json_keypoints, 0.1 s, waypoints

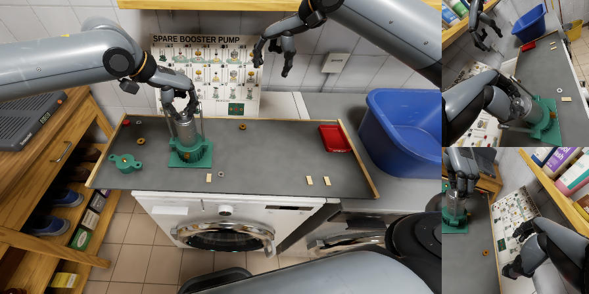R 583 -255 276, 0 -1 -100, 81 58 -1, 67, tips 16 5 124, 27 88 125, 6 89 125, -13 41 67. L 527 4 205, -2 0 -100, -30 95 0, 17, tips 19 -30 123, 25 -65 125, 6 -61 124, -13 -42 57. Base. Head -12 52. Camera 125 -15 546, 61 -13 -78, -21 -98 0
{"right": {"points": [583.9, -254.5, 395.7, 547.8, -280.8, 276.1, 619.0, -230.1, 275.4], "thumb": [16.5, 4.6, 123.5], "index": [27.3, 88.5, 125.2], "middle": [5.6, 88.5, 124.7], "ring": [-13.1, 40.5, 66.7]}, "left": {"points": [528.7, 4.0, 324.8, 521.2, 21.1, 204.8, 532.4, -14.0, 204.8], "thumb": [18.9, -29.6, 123.4], "index": [25.2, -65.1, 124.6], "middle": [5.6, -60.9, 124.5], "ring": [-13.5, -41.9, 57.2]}, "base": [0.0, 0.0, 0.000], "head": [-0.210, 0.900]}

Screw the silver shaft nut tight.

{"right": {"points": [582.9, -255.1, 395.9, 546.7, -281.8, 276.3, 618.6, -230.9, 275.6], "thumb": [16.6, 4.0, 123.5], "index": [27.7, 88.9, 125.2], "middle": [5.6, 88.7, 124.7], "ring": [-13.2, 40.3, 66.4]}, "left": {"points": [526.5, 2.5, 325.1, 519.2, 20.1, 205.2, 530.3, -14.9, 205.0], "thumb": [18.6, -30.0, 123.1], "index": [25.0, -64.9, 124.4], "middle": [5.6, -62.4, 124.3], "ring": [-13.2, -41.2, 57.7]}, "base": [0.0, -0.1, 0.000], "head": [-0.222, 0.895]}
